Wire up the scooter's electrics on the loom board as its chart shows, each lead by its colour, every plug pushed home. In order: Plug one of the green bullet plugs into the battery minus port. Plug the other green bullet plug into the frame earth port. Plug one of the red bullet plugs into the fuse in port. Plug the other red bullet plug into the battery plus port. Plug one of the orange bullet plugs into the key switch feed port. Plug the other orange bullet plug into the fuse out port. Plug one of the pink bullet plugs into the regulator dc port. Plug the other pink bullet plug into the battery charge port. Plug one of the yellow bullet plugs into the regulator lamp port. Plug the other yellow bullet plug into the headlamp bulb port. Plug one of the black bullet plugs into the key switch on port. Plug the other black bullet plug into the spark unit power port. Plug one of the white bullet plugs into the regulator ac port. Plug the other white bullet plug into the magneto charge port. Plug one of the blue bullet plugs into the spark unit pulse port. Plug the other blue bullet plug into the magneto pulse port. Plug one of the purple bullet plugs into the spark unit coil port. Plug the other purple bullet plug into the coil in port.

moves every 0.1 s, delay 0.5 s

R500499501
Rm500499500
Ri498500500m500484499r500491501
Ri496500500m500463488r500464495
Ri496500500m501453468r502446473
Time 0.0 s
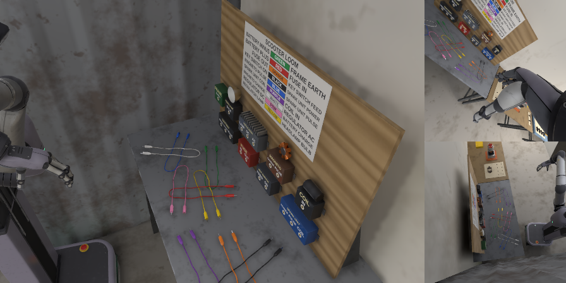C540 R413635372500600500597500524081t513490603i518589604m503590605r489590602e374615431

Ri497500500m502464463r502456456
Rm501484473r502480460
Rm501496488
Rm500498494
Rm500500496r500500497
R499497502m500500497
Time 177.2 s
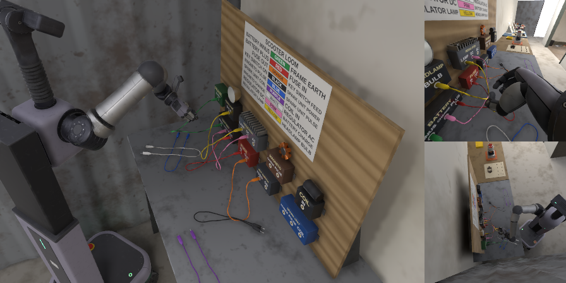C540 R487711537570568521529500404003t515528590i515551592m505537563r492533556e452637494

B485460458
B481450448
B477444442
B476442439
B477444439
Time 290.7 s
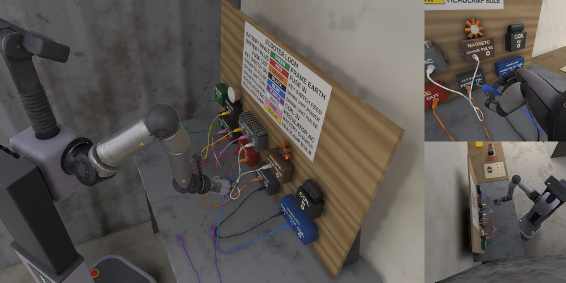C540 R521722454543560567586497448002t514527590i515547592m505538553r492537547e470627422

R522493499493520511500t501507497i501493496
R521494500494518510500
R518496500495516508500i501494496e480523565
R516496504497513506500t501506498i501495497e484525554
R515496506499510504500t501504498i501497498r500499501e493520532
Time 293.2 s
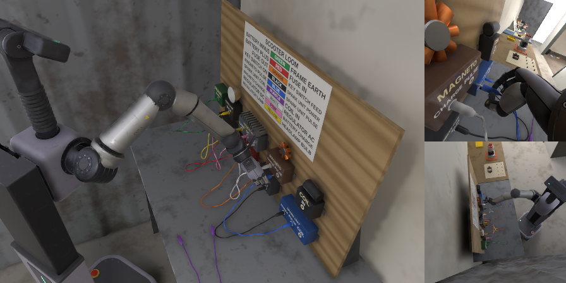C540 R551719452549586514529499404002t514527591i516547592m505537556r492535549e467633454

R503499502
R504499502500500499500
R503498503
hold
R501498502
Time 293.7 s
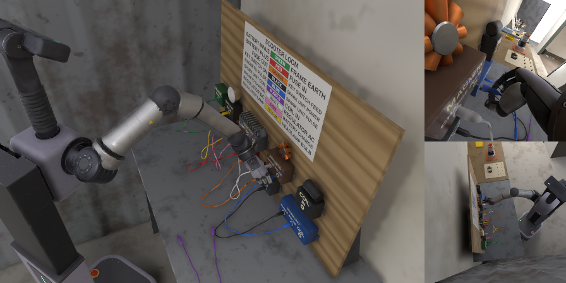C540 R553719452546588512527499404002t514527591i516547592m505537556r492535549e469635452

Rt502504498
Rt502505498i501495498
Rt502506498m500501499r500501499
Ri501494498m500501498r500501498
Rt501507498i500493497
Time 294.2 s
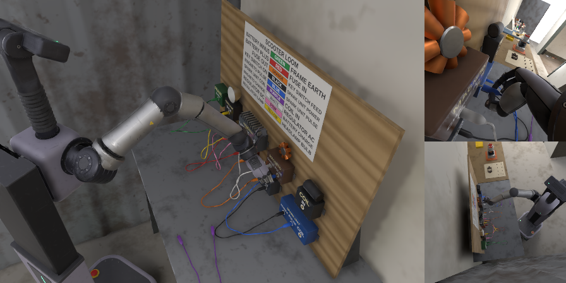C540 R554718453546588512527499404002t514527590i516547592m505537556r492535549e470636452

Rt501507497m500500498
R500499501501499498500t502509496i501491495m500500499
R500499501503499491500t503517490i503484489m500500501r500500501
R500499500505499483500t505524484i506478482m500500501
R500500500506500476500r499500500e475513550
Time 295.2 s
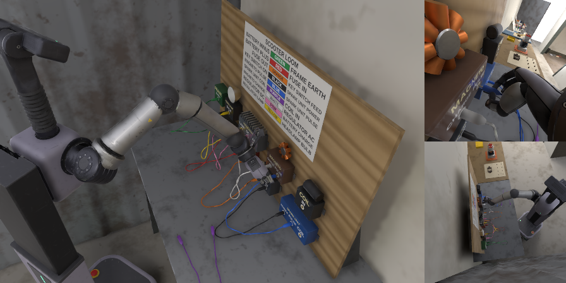C540 R555719453558580516528499404001t513528590i516546592m505538554r492536548e466636458

R507498508
R508499509
R509499510
R510499510
R509499510
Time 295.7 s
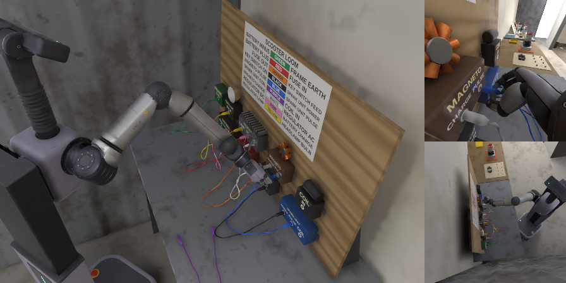C540 R556719453570569519527499404001t512529591i515547592m505538553r492536547e461642470

hold
hold
hold
R502499504
R499499500
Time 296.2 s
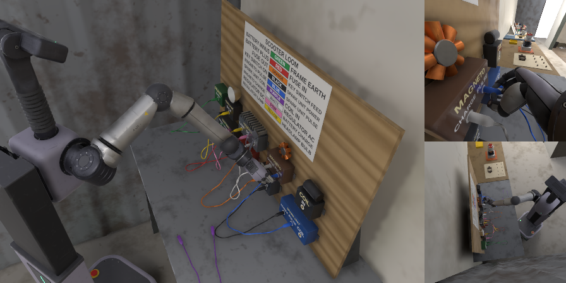C540 R558718454570568519527499404000t511529590i515547592m505538553r492536547e463643468

R498499499
R497499498
hold
hold
Rt506522486i505479484m500500499r500501499
Rt505518490i504482488m500501498
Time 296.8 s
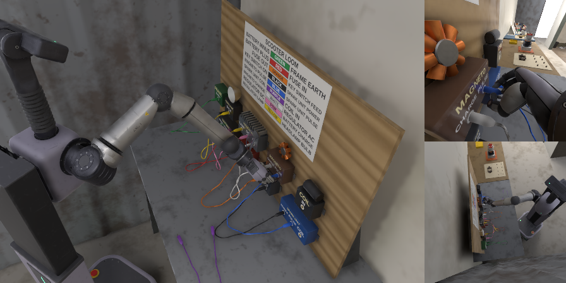C540 R558718454570568519527499404000t511529590i515547592m505538553r492536547e462643469

Rt504513493i503486492
hold
Rm500500501
hold
R498499499
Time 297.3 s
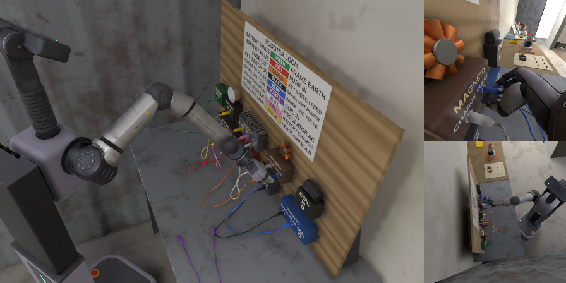C540 R557719454570569519528499404001t512529591i515546592m505538552r492537546e462643469

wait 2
Rt504516492i503486491
Rt505518490i504484489
Rt505520488i504482487
Rt505523486i505480484
Rt505525484i505478482
Rt505522486i505481485m500499501r500499501
Rt503512493i502492493m500499504r500499504
Rt502499499i499506498m500498508r500497507
Rt502494499i499511499m500499508r500499506
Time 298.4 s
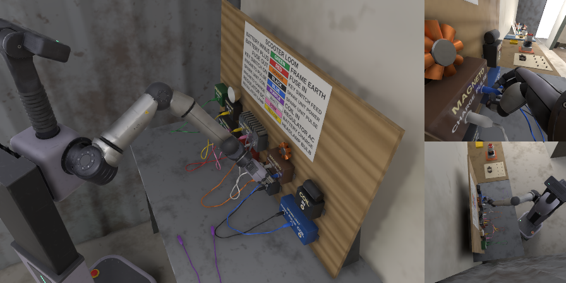C540 R557718454570569520528499404002t512528591i516546593m505538552r492537546e462643469

Rt502493500i499512500r500499506
Rt501494500m500501503r500500506
Rt500498500i499502500m500501503r500499505
Ri500499500
R497495499t500501500m499500503
R492486497
R483470494500498500500r500500499e479476501
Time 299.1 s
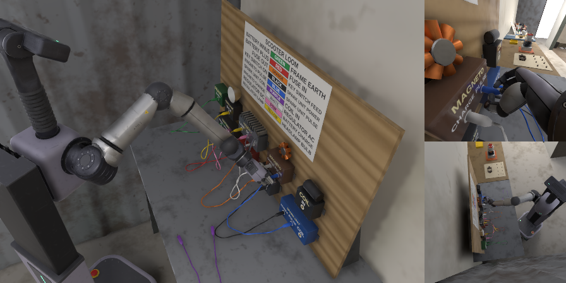C540 R557718454570569519528499404012t514522590i515557591m506536561r492534554e462642469

R472451491500494500500m500500499e464462501
R466443488500490501500r500500498e454461504
R467448486500486502500e450483521
R472461487500486502500e453516540
R481474492500488502500e465530541
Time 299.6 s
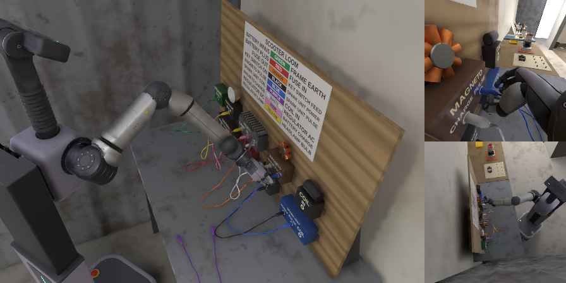C540 R556715453570569520528499404013t514522590i515557591m505536564r492533558e460640469

R488484498500491501500e478528530
R492490501500494501500e488518516
R494493499500495500500e493511509
R494494498499494500500e495509507
R493494497499492501500e497509507
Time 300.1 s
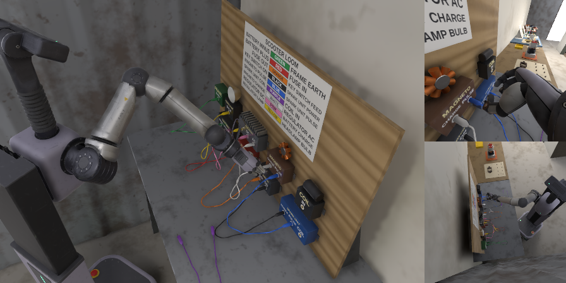C540 R545698448565570530542499409012t514522590i515557591m505536563r492533556e442636478

R490492496499487501500
R487492495499481502500
R486493493498474502500
R486496492497468503500
R487500492496463502500
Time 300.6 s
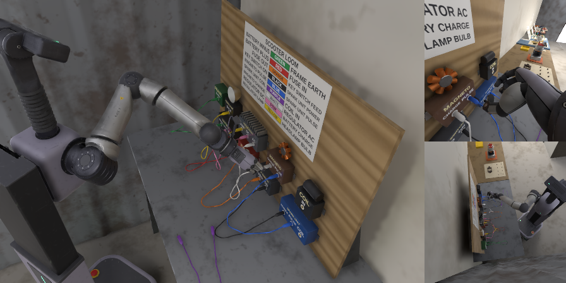C540 R542695448561571535550500413012t514522590i515557591m505536563r492533556e439641483

R488504493496460502500
R489509494496459502500
R491512494496458502500
R492514495495458501500
R493516495495458501500e543506468
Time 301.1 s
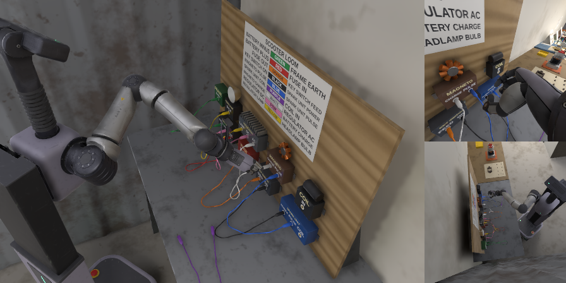C540 R537694446544574551575500434012t514522590i515557591m505536563r492533556e443644483

R493517496495458500500e540511469
R493518496495458500500e538515469
R494517496495458499500e535516469
R494517496495458499500e531517471
R493516496495458498500
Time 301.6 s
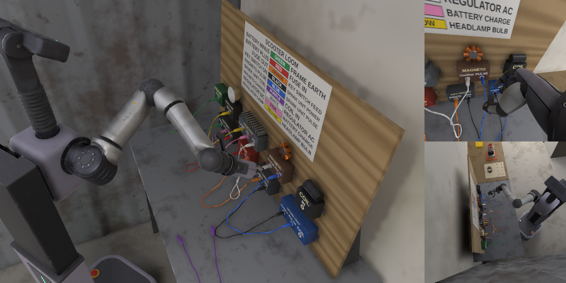C540 R533699444511578561599500483012t514522590i515557591m505536563r492533556e459643472

R492516496495458498500e524511470
R491514496496460497500e519503469
R491512496496466497500e514497471
R493507497498477498500
hold
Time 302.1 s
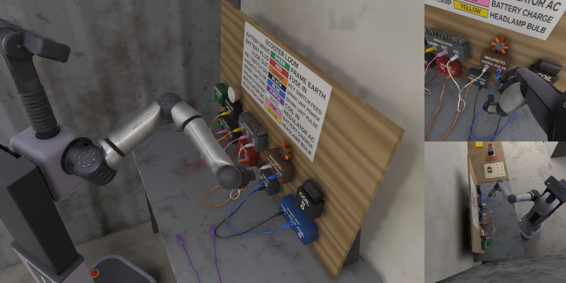C540 R530706443479583552592500538012t514522590i515557591m505536563r492533556e472649461

hold
hold
hold
hold
B500500497
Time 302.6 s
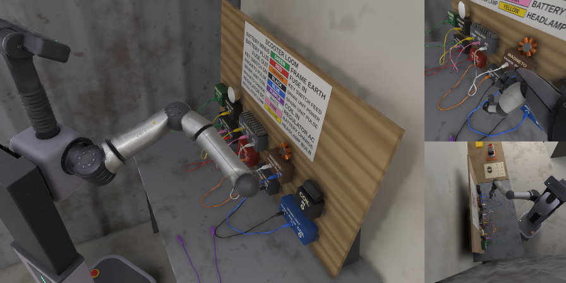C540 R527711441463585536569500572012t514522590i515557591m505536563r492533556e477649452

B502501487
B504501470
B506502453
B508502440
B509503433
B509503432
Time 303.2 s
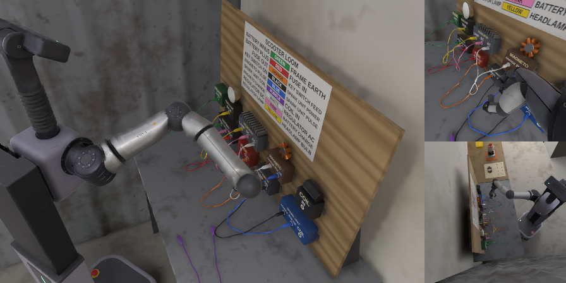C540 R527711439463585536570500572012t514522590i515557591m505536563r492533556e478649451

B508503436
B507502445
B505502460
B503501478
hold
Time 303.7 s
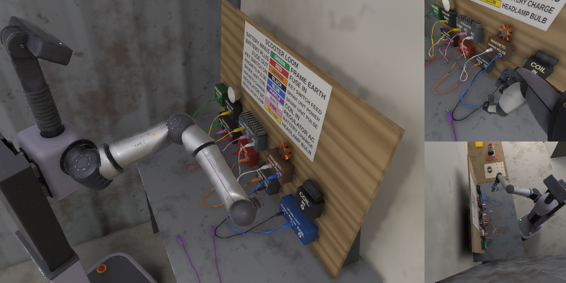C540 R526711408472585544584500554012t514522590i515557591m505536563r492533556e481649433

R499499501
hold
hold
hold
R488507505e497492501
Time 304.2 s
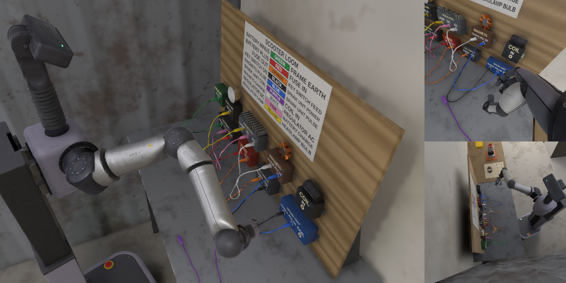C540 R523711394477585547589500545012t514522590i515557591m505536563r492533556e481649422

R475517511e495489505
R459529518e495491512
R447538523e497498517
R440544526e499504518
R436548527e501508516
R436550527e504514511
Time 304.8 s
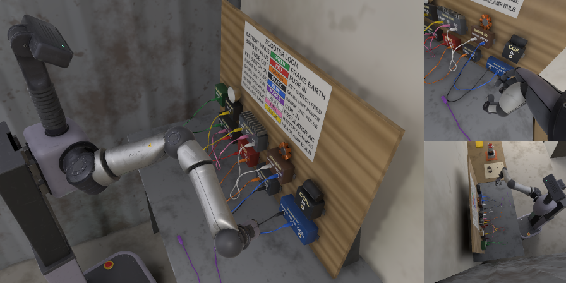C540 R522712395477585546589500545012t514522590i515557591m505536563r492533556e480647422

R437553526e507520506
R440556526
R444558525
R455556522
R467549518499500500500e509532491
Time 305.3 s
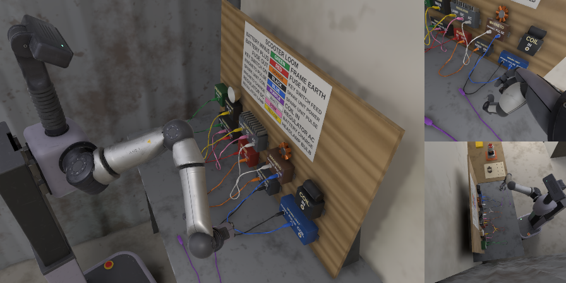C540 R502727404477585547589499545012t514522590i515557591m505536563r492533556e480648428

R480534511
hold
hold
hold
R499500501
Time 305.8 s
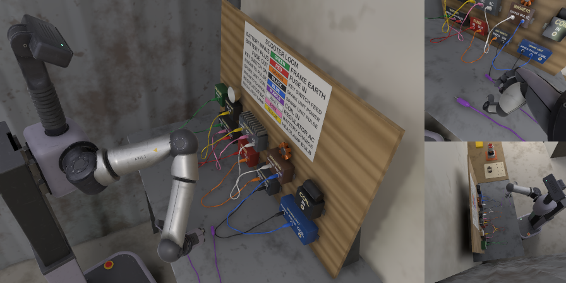C540 R482749413477585547589500545012t514522590i515557591m505536563r492533556e483659426

hold
hold
hold
R495511510500499500500
R491523519
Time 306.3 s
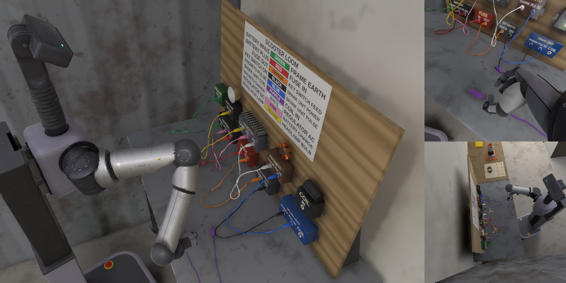C540 R478756415477586546589500545012t514522590i515557591m505536563r492533556e484663425

R489530521
R491529517
R494523511
R497516506
hold
R499504501
hold
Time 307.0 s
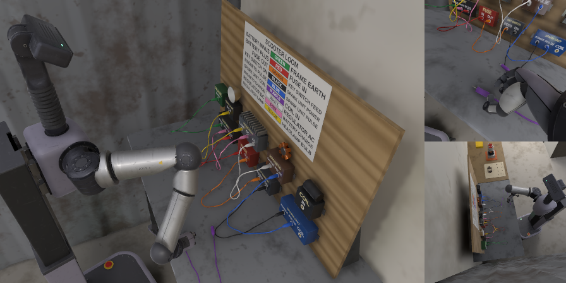C540 R475764420477586546589500546012t514522590i515557591m505536563r492533556e485668425

hold
hold
Rt500504501i500496501
hold
Ri500496500
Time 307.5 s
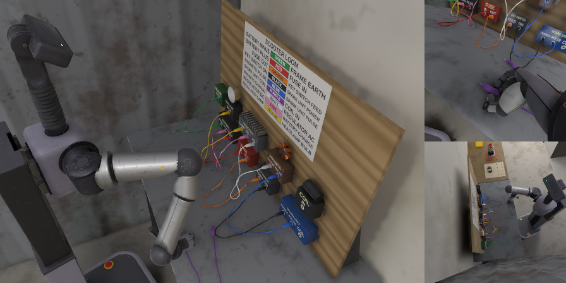C540 R475767421477586546589500546012t515522590i515557591m505536563r492533556e485671424

Rt499503500i500495500
Ri500495500
Rt499499500
Rt499497500i501495500
hold
Ri500495500
